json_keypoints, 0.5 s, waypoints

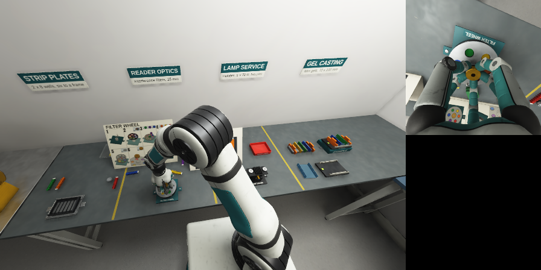R 409 335 925, 0 0 -100, 59 81 0, 24, tips 0 -20 146, 19 -6 145, 11 16 146, -11 16 146, -19 -6 146. Base. Head -8 45. Camera 23 179 1686, 70 -10 -71, -14 -99 0
{"arm": {"points": [408.7, 335.2, 1045.4, 395.7, 317.4, 925.4, 421.5, 353.0, 925.4], "thumb": [0.0, -20.4, 146.2], "index": [18.5, -5.7, 145.1], "middle": [11.1, 16.2, 146.1], "ring": [-11.3, 16.4, 146.2], "little": [-19.1, -5.5, 145.5]}, "base": [0.0, 0.0, 0.000], "head": [-0.141, 0.785]}

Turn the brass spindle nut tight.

{"arm": {"points": [408.5, 334.4, 1046.3, 393.9, 335.7, 926.3, 422.7, 333.0, 926.3], "thumb": [0.0, -10.8, 141.4], "index": [10.2, -3.1, 140.8], "middle": [4.9, 6.3, 140.4], "ring": [-5.2, 5.7, 140.0], "little": [-8.0, -2.9, 139.7]}, "base": [-0.1, 0.1, 0.000]}
